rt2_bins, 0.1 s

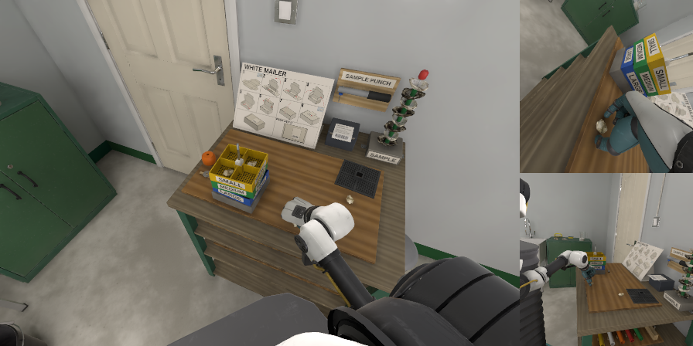R 355 -292 27, 21 -33 -92, 83 56 -2, 24, tips 15 20 124, 15 73 126, 6 43 74, -10 40 66, -22 39 59. Base. Head -24 49. Camera 61 -35 695, 60 -27 -75, -41 -91 0

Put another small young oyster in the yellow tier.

0 128 128 128 128 128 128 210 128 129 128 128 126 128 128 128 128 128 128 128 128 128 128 128 128 128 128 128
